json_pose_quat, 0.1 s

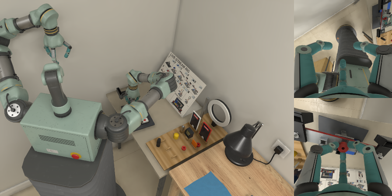R 508 -189 156, -1 0 -100, 95 31 0, 26, tips 0 -20 147, 18 11 147, -18 11 147. L 363 171 571, -1 0 -100, 69 -72 -1, 59, tips 0 38 139, 32 -19 139, -32 -19 139. Base. Camera -520 -392 1340, 68 7 -73, 17 -98 6
{"right": {"position": [0.508, -0.189, 0.156], "rotation": [0.004, -0.587, -0.809, 0.000], "gripper": 0.026, "thumb": [0.000, -0.020, 0.147], "index": [0.018, 0.011, 0.147], "middle": [-0.018, 0.011, 0.147]}, "left": {"position": [0.363, 0.171, 0.571], "rotation": [0.001, -0.928, -0.372, 0.005], "gripper": 0.059, "thumb": [0.000, 0.038, 0.139], "index": [0.032, -0.019, 0.139], "middle": [-0.032, -0.019, 0.139]}, "base": [0.000, 0.000, 0.000]}

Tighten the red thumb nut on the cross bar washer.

{"right": {"position": [0.508, -0.189, 0.155], "rotation": [0.004, -0.588, -0.809, 0.000], "gripper": 0.009, "thumb": [0.000, -0.014, 0.143], "index": [0.010, 0.005, 0.142], "middle": [-0.009, 0.005, 0.142]}, "left": {"position": [0.364, 0.171, 0.571], "thumb": [0.000, 0.038, 0.140], "index": [0.033, -0.019, 0.139]}}
